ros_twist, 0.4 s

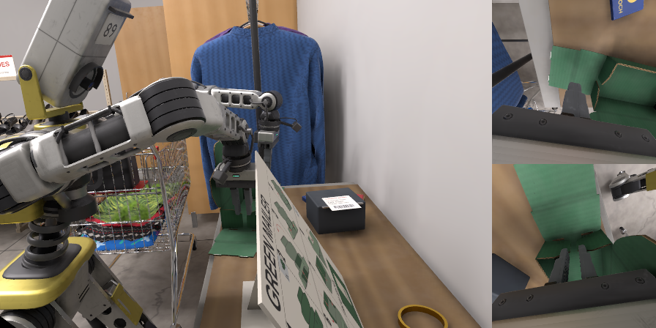R 425 56 71, 4 14 -99, -96 28 0, 18. L 510 310 106, -10 2 -99, -28 -96 1, 0. Base. Camera 431 -794 423, 1 96 -27, 100 -3 -7

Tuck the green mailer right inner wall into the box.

right_twist: {linear: {x: -0.001, y: -0.001, z: -0.001}, angular: {x: 0.00, y: 0.00, z: 0.00}}
right_gripper: {position: 0.021}
left_twist: {linear: {x: 0.028, y: 0.162, z: -0.118}, angular: {x: 0.12, y: -0.10, z: -0.01}}
left_gripper: {position: 0.000}
cmd_vel: {linear: {x: 0.000, y: 0.000}, angular: {z: 0.000}}
